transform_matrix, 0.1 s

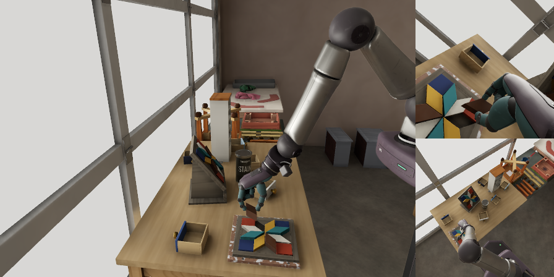R 560 24 85, 1 4 -100, 100 -1 1, 15, tips 15 25 124, 15 66 125, 6 45 63, -10 43 56, -22 42 51. Base. Camera 636 830 628, 6 -93 -35, -100 -5 -4
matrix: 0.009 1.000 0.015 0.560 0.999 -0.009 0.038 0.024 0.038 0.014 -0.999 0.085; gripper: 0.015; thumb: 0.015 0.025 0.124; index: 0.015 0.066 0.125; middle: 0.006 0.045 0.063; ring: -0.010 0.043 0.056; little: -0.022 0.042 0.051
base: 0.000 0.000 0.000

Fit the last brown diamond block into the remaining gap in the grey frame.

matrix: 0.113 0.993 0.016 0.535 0.992 -0.112 -0.058 0.033 -0.056 0.023 -0.998 0.075; gripper: 0.000; thumb: 0.015 0.036 0.121; index: 0.016 0.056 0.122
